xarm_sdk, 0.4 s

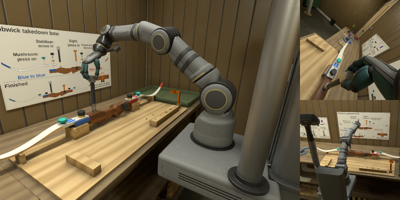R 581 71 253, -1 1 -100, 23 97 1, 22, tips 12 21 104, 19 55 106, 5 56 105. Base. Camera -30 577 388, 50 -82 -29, -85 -53 3
arm.set_servo_cartesian([581.3, 70.5, 253.4, 179.6, -0.6, 166.5])
arm.set_gripper_position(231)
arm.move_thumb(12.3, 20.8, 104.4)
arm.move_index(19.2, 54.9, 105.8)
arm.move_middle(4.6, 55.7, 105.5)
base.move(0.0, 0.0, 0.0)

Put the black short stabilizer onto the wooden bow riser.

arm.set_servo_cartesian([581.2, 71.0, 249.5, 179.7, -0.6, 166.0])
arm.set_gripper_position(75)
arm.move_thumb(15.5, 47.1, 94.5)
arm.move_index(17.3, 38.7, 100.6)
arm.move_middle(4.5, 42.6, 100.3)
